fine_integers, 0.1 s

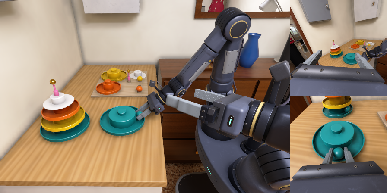R 449 -171 25, 80 6 -60, 7 -100 0, 35. L 356 178 326, 67 -74 -7, -72 -63 -28, 110. Base. Camera 476 495 526, -7 -85 -52, -100 9 -1
44905,-17145,2459,-27741,-1035,-13976,3454,35555,17834,32640,17486,-10914,18508,11000,0,0,0

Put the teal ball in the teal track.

44930,-17122,2442,-27747,-1042,-13977,6354,35555,17829,32627,17486,-10919,18510,11000,6,2,3
